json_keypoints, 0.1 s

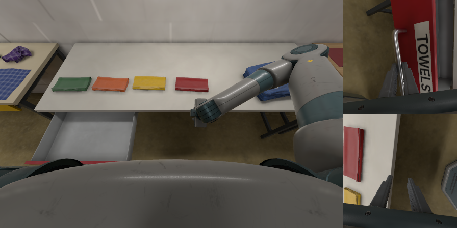R 442 -134 932, 43 -1 -90, -90 2 -43, 39. L 145 563 715, 79 0 -61, 61 0 79, 14. Base. Head 0 62. Camera 118 2 1547, 47 0 -88, 0 -100 0
{"right": {"points": [389.8, -133.1, 1040.3, 468.1, -134.4, 944.8, 415.0, -133.3, 919.4]}, "left": {"points": [50.0, 562.6, 788.8, 155.3, 562.8, 728.8, 134.7, 562.6, 702.1]}, "base": [0.0, 0.0, 0.000], "head": [0.000, 1.082]}

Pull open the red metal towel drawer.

{"right": {"points": [389.7, -133.1, 1040.4, 468.0, -134.4, 944.9, 414.9, -133.3, 919.5]}, "left": {"points": [49.8, 562.4, 788.9, 160.2, 562.6, 735.5, 129.2, 562.4, 695.4]}, "base": [0.2, 0.0, 0.000]}
